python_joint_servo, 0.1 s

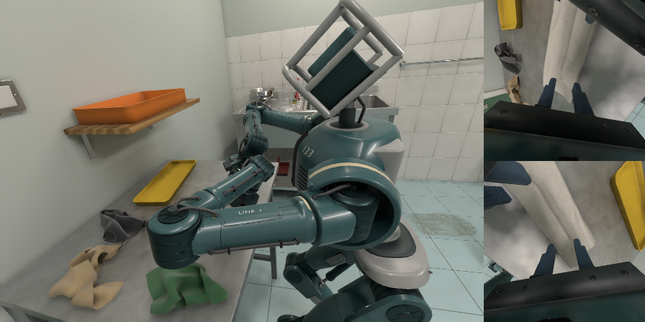R joints 101 22 -92 129 70 -96 35, 382 -43 898, 51 -4 -86, 81 -32 49, 36. L joints 95 29 -94 140 54 -99 18, 376 74 886, 63 0 -77, -77 1 -63, 32. Torso joints 271. Base. Camera 121 606 1330, 28 -86 -42, -96 -26 -10
right.servo_j([1.754, 0.386, -1.611, 2.244, 1.224, -1.677, 0.607])
right.gripper.move(0.036)
left.servo_j([1.655, 0.507, -1.638, 2.439, 0.950, -1.732, 0.316])
left.gripper.move(0.032)
torso.move(0.271)
base.move(0.000, 0.000, 0.000)

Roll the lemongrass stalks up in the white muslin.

right.servo_j([1.740, 0.385, -1.574, 2.191, 1.284, -1.681, 0.655])
left.servo_j([1.662, 0.537, -1.617, 2.435, 0.997, -1.716, 0.283])
